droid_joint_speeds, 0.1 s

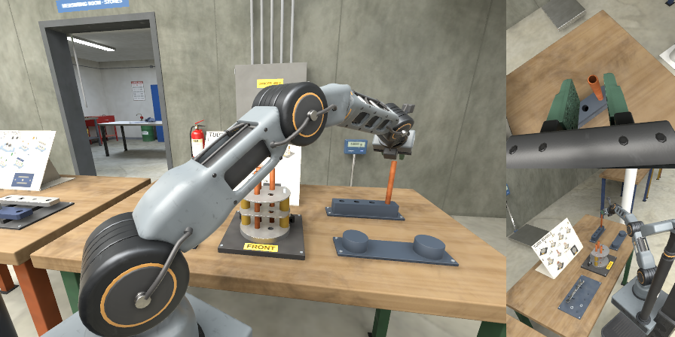R joints 26 48 54 35 28 138, 748 -286 234, 83 -11 -55, -14 -99 0, 32. Torso joints 484. Base. Camera -77 -261 392, 83 49 -28, 50 -86 -1

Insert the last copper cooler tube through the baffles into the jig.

[0.02, 0.01, -0.01, 0.03, 0.01, -0.03, 0.66, 0.000, 0.000, 0.000, 0.00]
